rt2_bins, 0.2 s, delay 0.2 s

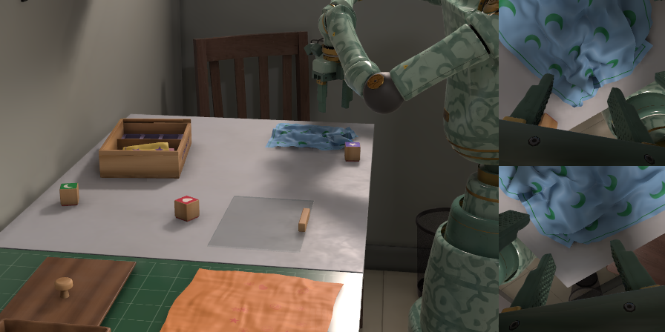R 419 -131 102, 0 0 -100, 86 -51 0, 64. L 434 -38 98, 1 -2 -100, -84 -54 0, 63. Base. Camera 603 2002 650, 2 -94 -33, -100 -2 0

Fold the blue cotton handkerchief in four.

0 122 127 128 128 128 112 107 128 128 128 128 128 128 109 128 128 128
